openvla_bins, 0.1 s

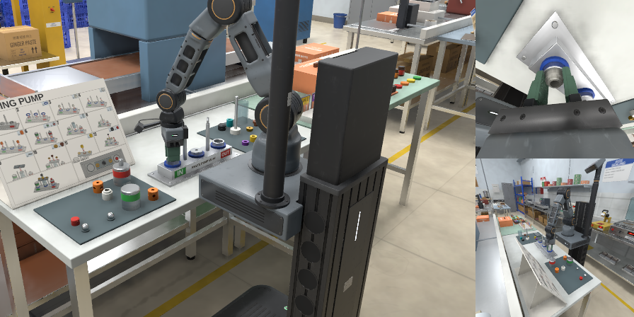R -206 -11 1564, -4 90 43, -29 -42 86, 28. Base. Camera 730, 4 -90 -43

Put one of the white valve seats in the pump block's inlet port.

128 128 128 128 128 128 116 128 128 128
